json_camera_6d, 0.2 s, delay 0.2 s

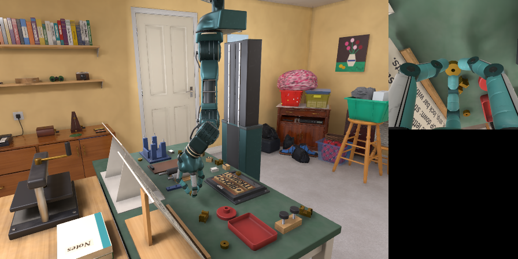R -6 232 899, 6 95 29, 95 3 -32, 20, tips 0 -17 152, 15 9 153, -17 10 152. Base. Camera 526, -3 -97 -26
{"arm": {"position": [-0.006, 0.232, 0.899], "rotation": [0.316, -0.295, 0.902, 0.947, 0.033, -0.321], "gripper": 0.020, "thumb": [0.000, -0.017, 0.152], "index": [0.015, 0.009, 0.153], "middle": [-0.017, 0.010, 0.152]}, "base": [0.000, 0.000, 0.000]}

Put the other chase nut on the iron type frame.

{"arm": {"position": [-0.052, 0.256, 0.891], "rotation": [0.582, -0.223, 0.782, 0.813, 0.124, -0.569], "gripper": 0.005, "thumb": [0.000, -0.009, 0.148], "index": [0.004, 0.005, 0.148], "middle": [-0.005, 0.003, 0.146]}, "base": [0.000, 0.000, 0.000]}
